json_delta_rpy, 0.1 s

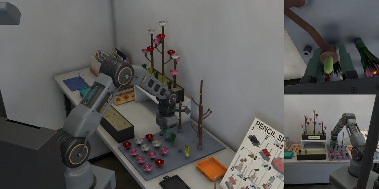R 527 -188 852, 0 -1 -100, -59 -81 1, 28. Camera -777 -683 1816, 79 37 -48, 41 -91 -3

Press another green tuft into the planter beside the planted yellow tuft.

{"arm": {"grip": 0.00}}
